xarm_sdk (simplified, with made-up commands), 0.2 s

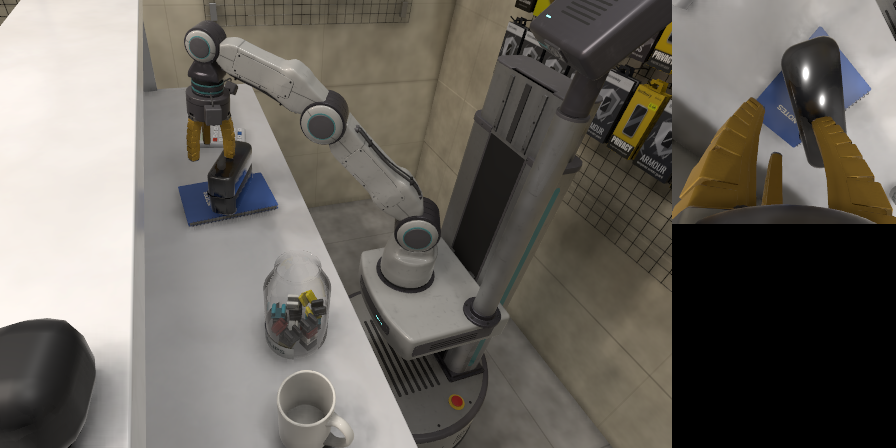R 501 -223 125, 8 -4 -100, -89 45 -9, 65. Camera 540 661 643, -29 -71 -64, -94 32 7
arm.set_servo_cartesian([500.9, -222.7, 125.2, -175.0, 0.0, -116.8])
arm.set_gripper_position(548)

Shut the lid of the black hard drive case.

arm.set_servo_cartesian([503.5, -224.8, 124.8, -174.0, 0.1, -116.8])
arm.set_gripper_position(541)
